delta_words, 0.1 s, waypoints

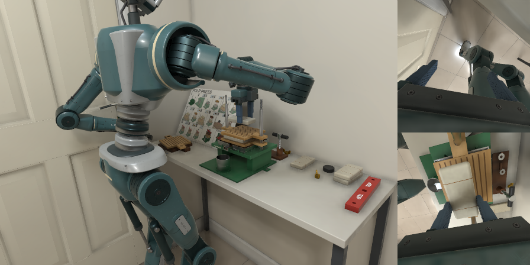R 169 268 999, 0 100 0, 76 0 65, 54. L -299 523 1143, 4 99 -10, 83 -9 -55, 110. Base. Camera 1239, -2 30 95, 100 7 0

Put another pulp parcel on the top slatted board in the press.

R left 18 down 1 near 11 tipaway 0 close 3 L right 0 tipaway 0 B500501500
